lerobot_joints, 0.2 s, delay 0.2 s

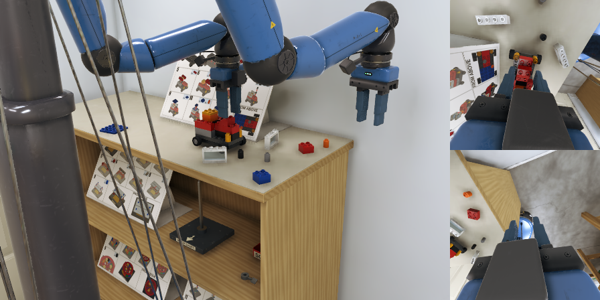R joints 13 19 86 0 -105 -6, 536 -319 136, 0 0 -100, -12 -99 0, 34. L joints -25 8 96 0 -104 -65, 450 43 111, 1 0 -100, -100 0 -1, 40. Torso joints 781. Base. Camera -445 -738 458, 69 62 -36, 66 -75 -3
{"right_j1.pos": 12.7, "right_j2.pos": 18.7, "right_j3.pos": 86.3, "right_j4.pos": -0.1, "right_j5.pos": -105.1, "right_j6.pos": -6.0, "right_grip.pos": 36, "left_j1.pos": -25.0, "left_j2.pos": 8.3, "left_j3.pos": 96.1, "left_j4.pos": -0.1, "left_j5.pos": -103.9, "left_j6.pos": -65.1, "left_grip.pos": 43, "t1.pos": 780.9, "forward.pos": 0.0, "left.pos": 0.0, "turn_left.pos": 0.0}

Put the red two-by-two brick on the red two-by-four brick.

{"right_j1.pos": -0.1, "right_j2.pos": 18.7, "right_j3.pos": 84.3, "right_j4.pos": -0.2, "right_j5.pos": -103.0, "right_j6.pos": -27.2, "right_grip.pos": 50, "left_j1.pos": -24.2, "left_j2.pos": -3.8, "left_j3.pos": 116.6, "left_j4.pos": -0.9, "left_j5.pos": -106.8, "left_j6.pos": -63.0, "left_grip.pos": 43, "t1.pos": 780.8, "forward.pos": 0.1, "left.pos": -0.2, "turn_left.pos": 0.0}
